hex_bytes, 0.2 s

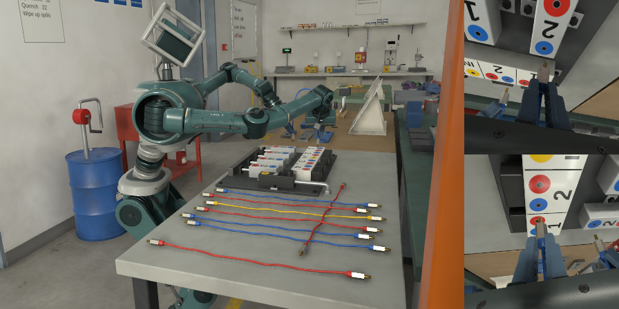R 332 344 1541, 7 83 55, -99 1 11, 11. L 238 343 1653, 52 83 -20, 36 -1 93, 10. Base. Camera 469, -1 26 97, 100 3 0

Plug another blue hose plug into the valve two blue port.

81680580A800800800FFF800800800800800800FFF800800800
